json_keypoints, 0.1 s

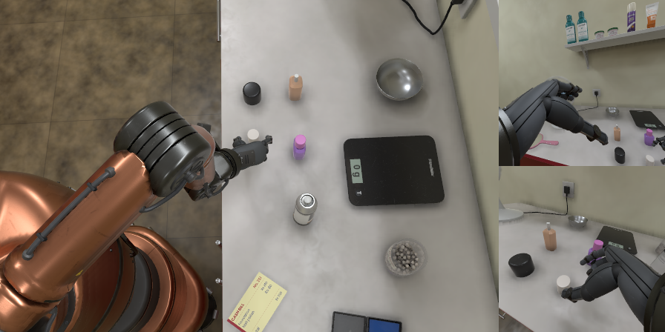R 553 -127 74, 47 46 -75, 71 -70 1, 37, tips 13 5 105, 12 73 105, 6 37 62, -8 33 55. L 559 190 377, 16 -82 -56, -90 12 -43, 81, tips 13 10 103, 18 -89 104, 3 -89 105, -11 -90 102. Camera 295 -429 1016, 20 26 -94, 69 -72 -5
{"right": {"points": [497.1, -182.4, 164.1, 533.1, -107.2, 73.2, 573.8, -147.5, 74.0], "thumb": [12.7, 5.1, 104.7], "index": [12.4, 73.3, 105.3], "middle": [5.5, 36.5, 62.0], "ring": [-8.4, 33.4, 54.9]}, "left": {"points": [539.5, 288.0, 443.7, 513.5, 196.0, 355.4, 603.8, 184.3, 398.4], "thumb": [12.6, 10.3, 103.3], "index": [17.8, -89.0, 104.3], "middle": [3.3, -89.5, 105.3], "ring": [-10.6, -90.1, 102.1]}}

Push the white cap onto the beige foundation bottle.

{"right": {"points": [499.1, -180.4, 159.5, 535.4, -105.5, 68.6, 575.5, -145.3, 69.4], "thumb": [12.8, 7.0, 104.7], "index": [12.4, 70.9, 105.3], "middle": [5.5, 36.6, 62.1], "ring": [-8.4, 33.8, 54.3]}, "left": {"points": [539.5, 288.1, 443.5, 513.6, 196.1, 355.2, 603.8, 184.4, 398.1]}}
